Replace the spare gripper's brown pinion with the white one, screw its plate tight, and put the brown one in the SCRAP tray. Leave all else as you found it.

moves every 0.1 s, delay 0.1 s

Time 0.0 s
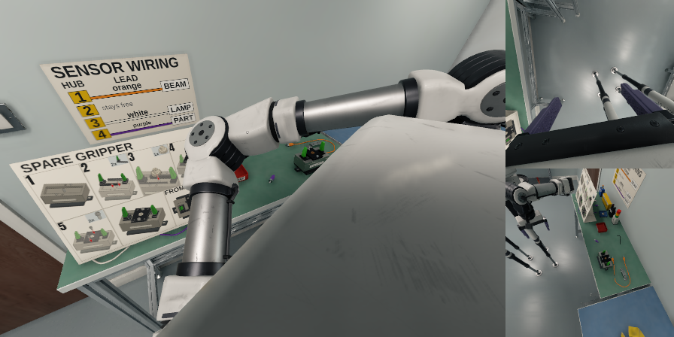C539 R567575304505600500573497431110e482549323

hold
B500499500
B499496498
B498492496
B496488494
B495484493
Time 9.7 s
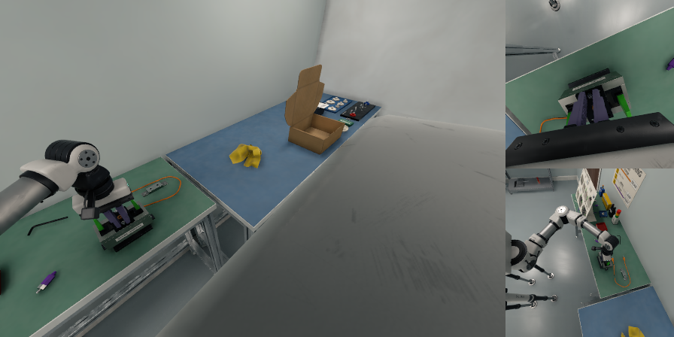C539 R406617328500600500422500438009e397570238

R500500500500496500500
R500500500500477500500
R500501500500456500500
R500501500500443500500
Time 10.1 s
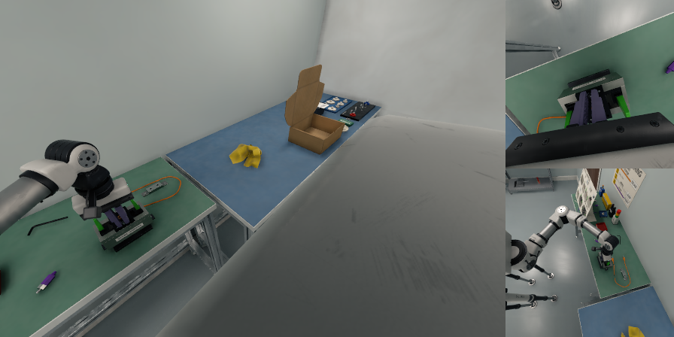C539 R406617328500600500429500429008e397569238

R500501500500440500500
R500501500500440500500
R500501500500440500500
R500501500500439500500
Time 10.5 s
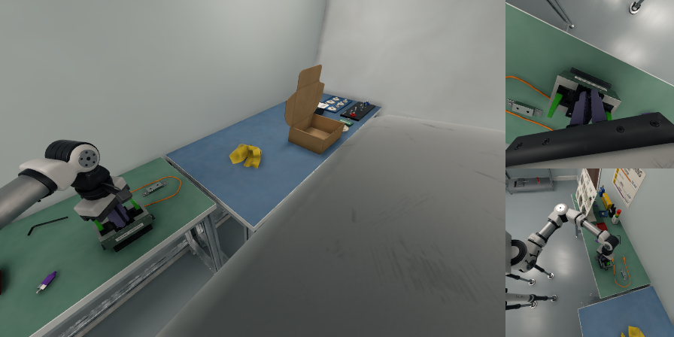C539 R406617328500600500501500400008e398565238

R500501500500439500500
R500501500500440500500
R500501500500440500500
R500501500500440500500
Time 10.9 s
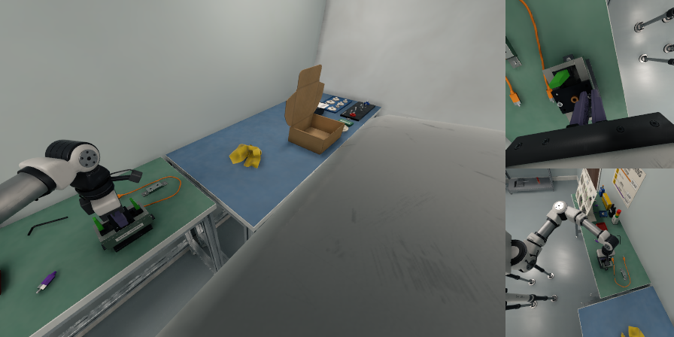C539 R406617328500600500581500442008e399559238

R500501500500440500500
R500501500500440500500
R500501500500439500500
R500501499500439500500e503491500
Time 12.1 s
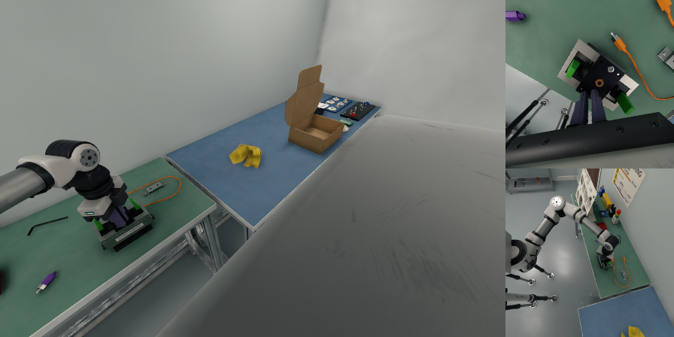C539 R406617328500600500479500598008e401552238

R500501500500444500510
R500501500500463500508
R500501500500484499500
hold
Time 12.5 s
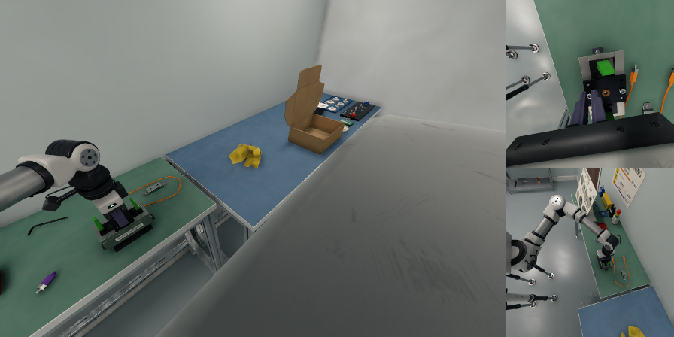C539 R406617328500600500419500558008e402549238

hold
hold
hold
hold
R500500500500523500500
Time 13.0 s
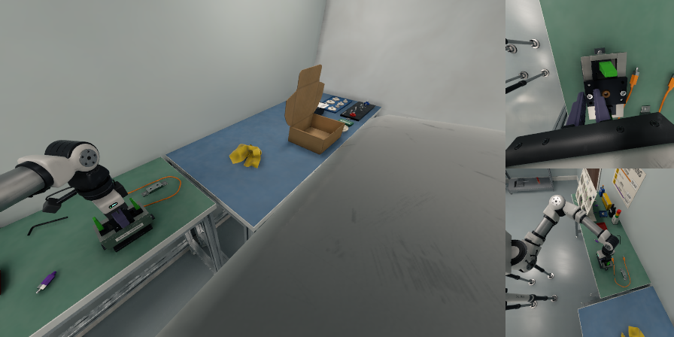C539 R406617328500600500418500558016e402550238

R500500500500546500500
R500500500500559500500
R500500500500560500500
R500500500500560500500e495516499
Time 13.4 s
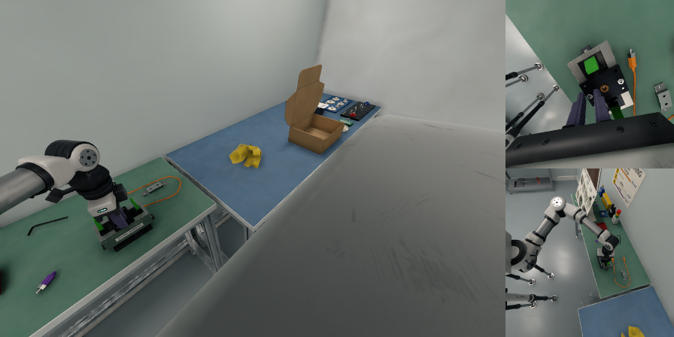C539 R406617328500600500456500590016e401553238

R500500500500560500500
R500500500500560500500
R500500500500560500500
R500500500501560500500
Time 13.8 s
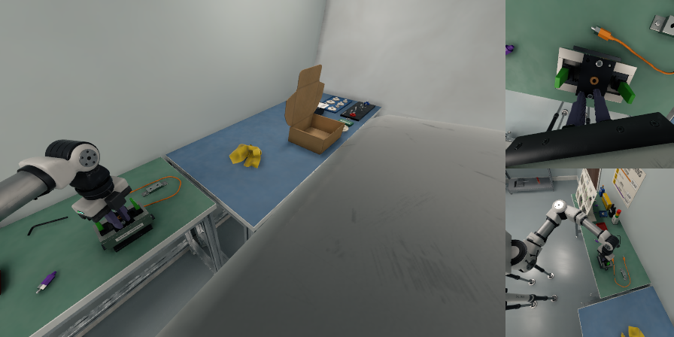C539 R406617328500600500546500589016e399560238

R500500500500560500500
R500500500500560500500
R500500501500560500500
R500500500500560500500e497515500
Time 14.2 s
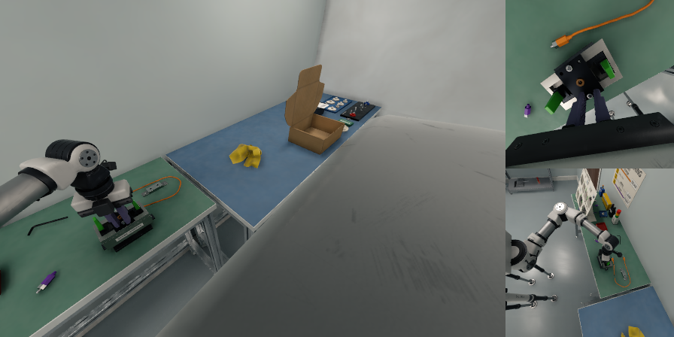C539 R406617328500600500596500526016e398565238

R500500500500560500500
R500501500500560500500
R500500500500560500500
R500500500500560500500
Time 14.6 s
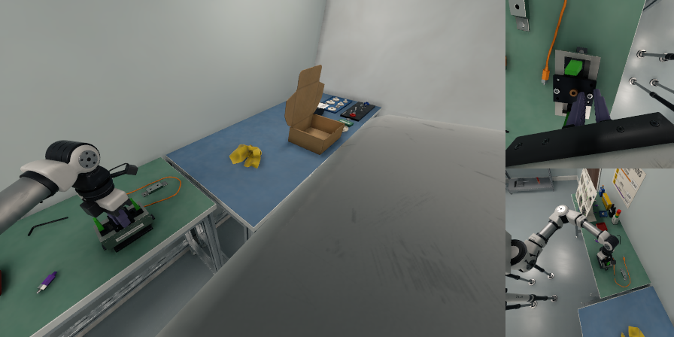C539 R406618328500600500585500447016e397570238

R500500500500560500500
R501500501500560500500
R501500500500560500500
R500500500499560500500
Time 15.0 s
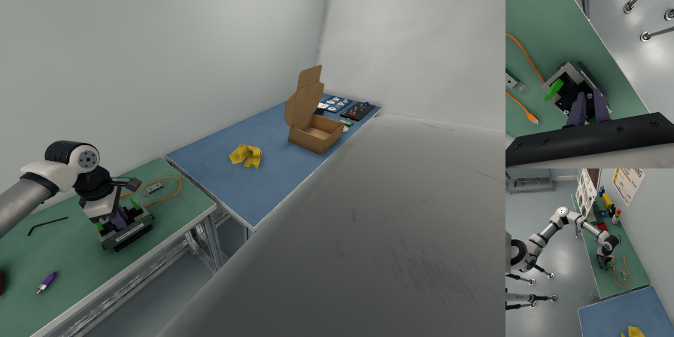C539 R406617328500600501518501402016e397573238

R499500500499560500500
R500500500500560500500e501494501
R500500500500560500500
R500500499500560500500
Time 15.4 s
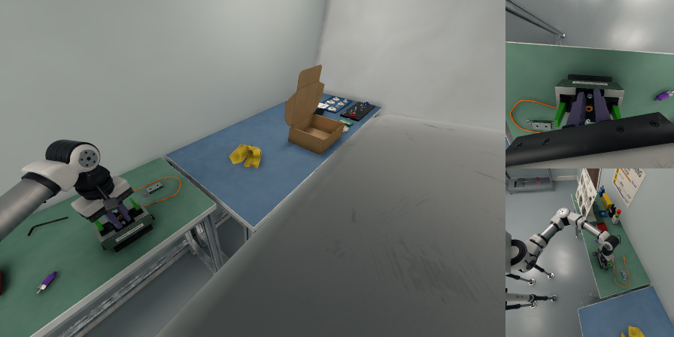C539 R406617328500600500440500420016e397571239

R500500500500556500500
R500501500500537500500
hold
hold
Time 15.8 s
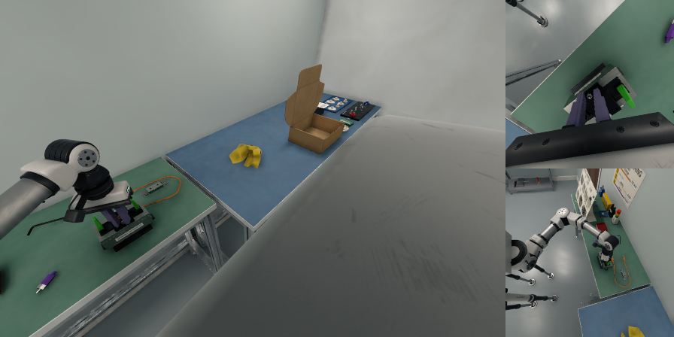C539 R406617328500600500404500472016e397573239

R500500500500500500484
hold
hold
hold
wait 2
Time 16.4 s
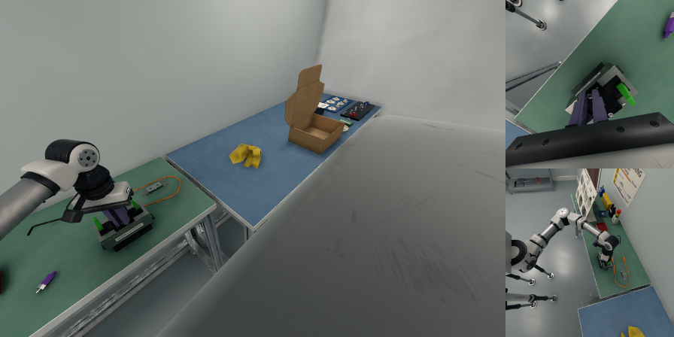C539 R406617328500600500404500472009e397573239

R500500500500496500500
R500500500500477500500
R500500500500455500500
R500500500500442500500
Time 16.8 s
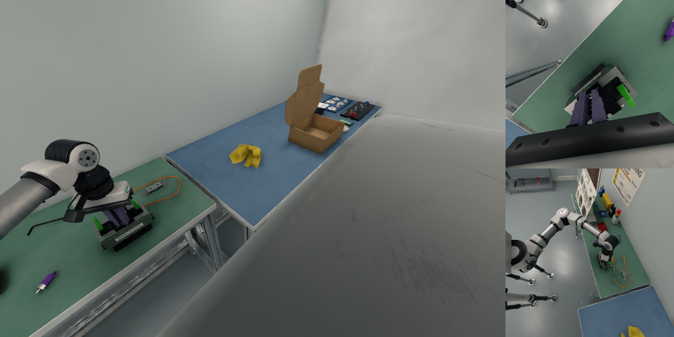C539 R406617328500600500408500462009e397573239

R500500500500440500500
R500500500500440500500
R500500500500439500500
R500500500500439500500
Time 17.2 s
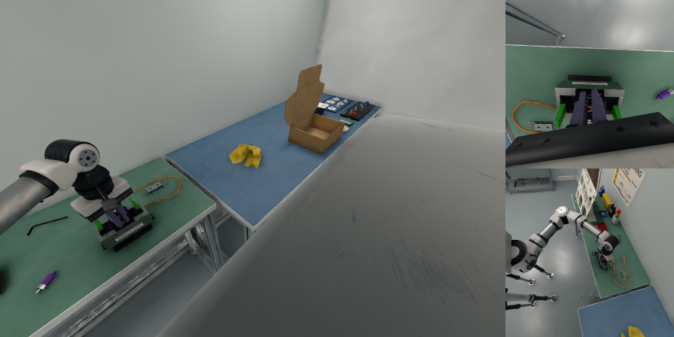C539 R406617328500600500474500403009e397568238

R500500500500439500500
R500500500500440500500
R500500500500440500500
R500500500500439500500
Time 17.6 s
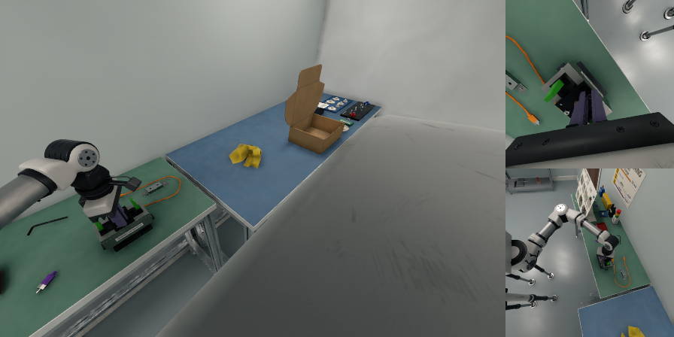C539 R406617328500600500546500411009e398565238

R500500500500439500500
R500500500500439500500
R500500500500440500500
R500500499500440500500
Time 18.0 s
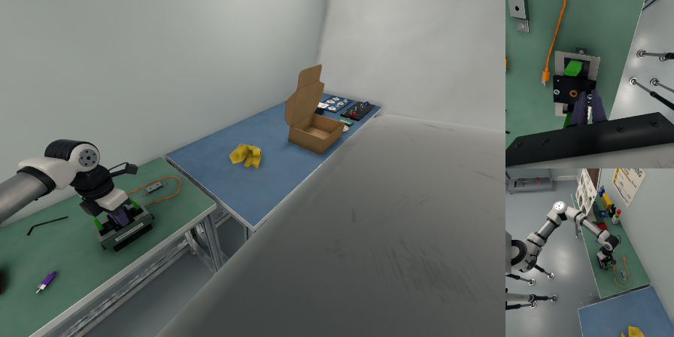C539 R406617328500600500599500485009e399559237

R500500499500439500500
R500500499500439500500
R500500500500439500500
R500500500499440500500e503490502
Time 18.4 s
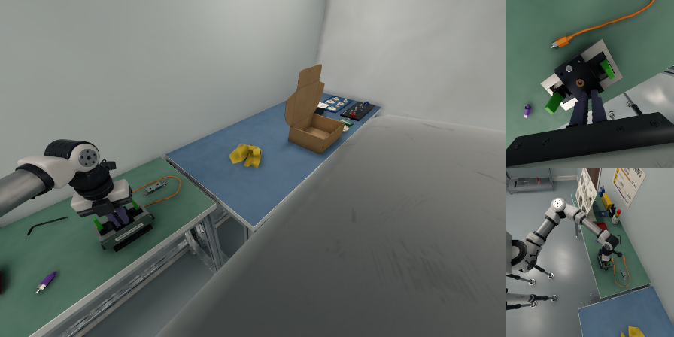C539 R406617328500600501578500563009e401553237

R500500500500440500500e499502501
R500500499500439500500
R500500499500439500500e499503500
R500500500500439500500e499503500
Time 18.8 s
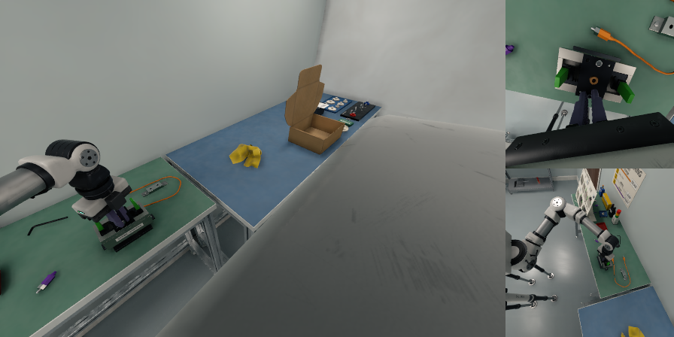C539 R406617328500600500505500600009e401552238

R500500500500440500500
R500500500500439500500
R500500500500443500510
R500500500500462500507
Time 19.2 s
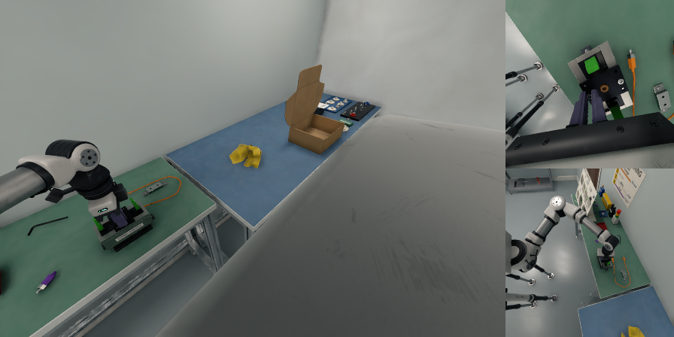C539 R406617328500600500429500571009e402549238

hold
hold
hold
hold
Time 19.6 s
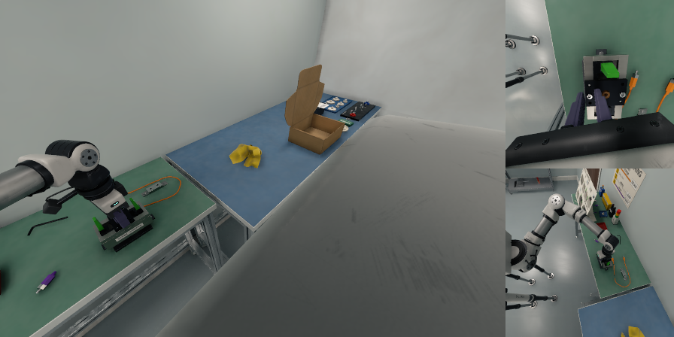C539 R406617328500600500415500553019e403548238

hold
hold
R500500500500523500500
R500500500500546500500e494516499
R500500500500559500500
